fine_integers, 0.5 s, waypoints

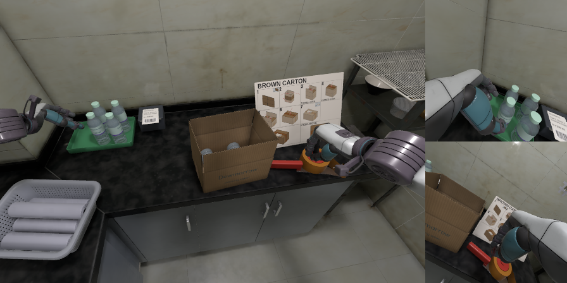R 665 -121 209, 24 13 -96, 83 48 27, 0, tips 20 51 152, 30 65 155, 6 65 154. L 541 748 188, 63 -24 -74, -37 -93 -2, 63, tips 21 -16 153, 30 -100 155, 5 -99 154. Base. Head 20 46. Camera 155 28 703, 65 24 -72, 35 -94 0
66529,-12088,20866,14902,25781,3538,0,2020,5132,15229,2999,6523,15466,550,6522,15363,54132,74758,18803,27705,-5474,10693,6264,2143,-1645,15324,2976,-9952,15465,542,-9945,15429,0,0,0,3578,7991

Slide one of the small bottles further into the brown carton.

66577,-12046,20801,14952,25771,3539,0,2152,5321,15145,2977,6265,15400,551,6526,15365,56606,75756,13441,27845,-4306,10989,6256,2143,-1653,15325,2975,-9948,15468,545,-9946,15424,4,9,-6,3575,7991
